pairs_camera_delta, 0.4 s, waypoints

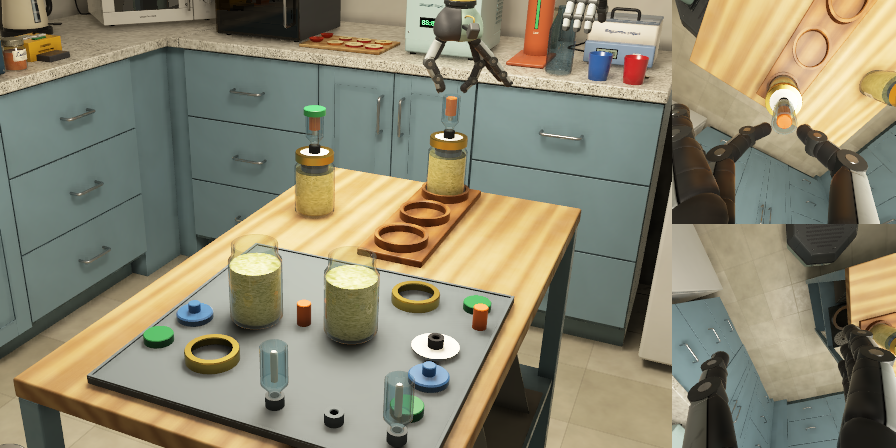R 542 -436 1710, -1 92 40, -60 32 -74, 126, tips 0 -75 145, 23 74 147, 0 74 147, -23 74 147. L 226 -270 1541, -3 91 40, -99 2 -10, 29, tips 0 24 145, 23 -100 131, 0 -22 146, -23 -99 132. Base. Camera 615, 1 -92 -40

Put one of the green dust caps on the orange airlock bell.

R: position x=+0 y=+0 z=+0 rotation rx=+0.1 ry=+0.0 rz=+0.0 | L: position x=+0 y=-12 z=-5 grip=+1 thumb thumb_x=+0 thumb_y=+0 thumb_z=+0 index index_x=+0 index_y=-2 index_z=-2 middle middle_x=+0 middle_y=+0 middle_z=+0 ring ring_x=+0 ring_y=-3 ring_z=-3 | base forward=+0 left=+0 turn_left=+0.0
